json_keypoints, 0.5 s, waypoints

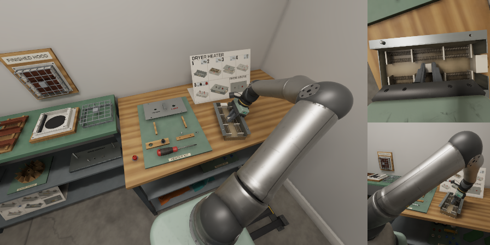R 454 -334 34, 11 35 -93, 96 -29 0, 15. Camera 6 122 641, 63 -24 -74, -35 -94 0
{"arm": {"points": [441.0, -375.6, 146.0, 437.0, -328.4, 34.3, 470.8, -338.7, 34.3]}}

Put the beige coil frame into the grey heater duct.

{"arm": {"points": [441.3, -376.1, 146.7, 426.8, -325.5, 35.3, 480.7, -341.7, 35.1]}}
